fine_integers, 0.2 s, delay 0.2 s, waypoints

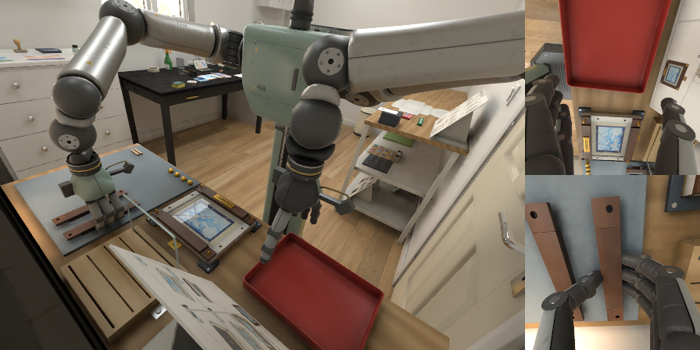R 626 -156 26, -1 -2 -100, -1 100 -2, 21, tips 0 -21 145, 23 19 146, 0 18 146, -23 18 146. L 444 273 141, 0 -1 -100, 100 0 0, 126, tips 0 76 145, 23 -74 146, 0 -74 147, -23 -70 150. Base. Camera 763 404 498, -69 -46 -56, -60 79 11
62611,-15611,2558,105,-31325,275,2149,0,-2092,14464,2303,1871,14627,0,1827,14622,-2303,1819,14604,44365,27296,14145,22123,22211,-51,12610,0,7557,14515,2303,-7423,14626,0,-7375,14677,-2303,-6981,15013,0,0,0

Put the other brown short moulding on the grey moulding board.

62522,-15602,2324,106,-31280,312,2413,0,-2214,14469,2303,2038,14648,0,1936,14631,-2303,1929,14610,44389,27344,14139,22132,22217,-42,12610,0,7572,14507,2303,-7384,14641,0,-7334,14691,-2303,-7487,14711,22,-46,-3
